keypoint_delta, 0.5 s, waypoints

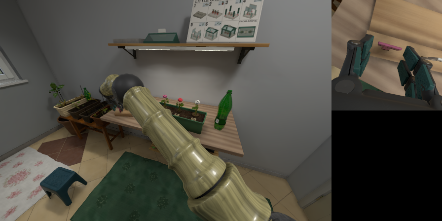R -423 493 857, 4 90 44, 100 0 -8, 58. Base. Head -28 31. Camera 578, 0 52 86, 100 0 0

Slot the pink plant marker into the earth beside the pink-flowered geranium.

R500499499526501498474501503 E501500
